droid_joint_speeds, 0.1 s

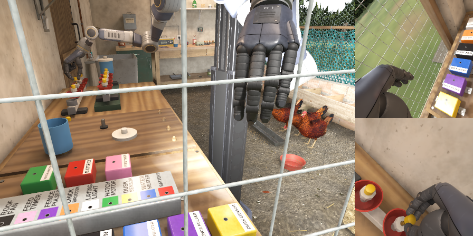R joints 84 52 -73 82 56 -61 -10, 492 -479 984, 0 1 -100, 100 -5 0, 10, tips 15 35 124, 24 61 125, 7 60 125, -10 43 56, -22 42 51. L joints 100 45 -48 109 38 -96 10, 322 551 1110, 0 0 -100, -77 -64 0, 96, tips 15 12 123, 21 -106 124, 4 -106 125, -13 -107 122, -28 -104 102. Torso joints 705. Base. Camera 578 801 1221, -43 -82 -38, -88 47 -2

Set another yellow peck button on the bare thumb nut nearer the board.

[0.00, 0.00, 0.00, 0.00, 0.00, 0.00, 0.00, 1.00, 0.000, 0.000, 0.000, 0.000, 0.000, 0.000, 0.000, 0.000, 0.000, 0.000, 0.000, 0.000, 0.000, 0.000, 0.000, 0.00, 0.00, 0.00, 0.00, 0.00, 0.00, 0.00, 0.00, 0.000, 0.000, 0.000, 0.000, 0.000, 0.000, 0.000, 0.000, 0.000, 0.000, 0.000, 0.000, 0.000, 0.000, 0.000, 0.000, 0.000, 0.000, 0.00]
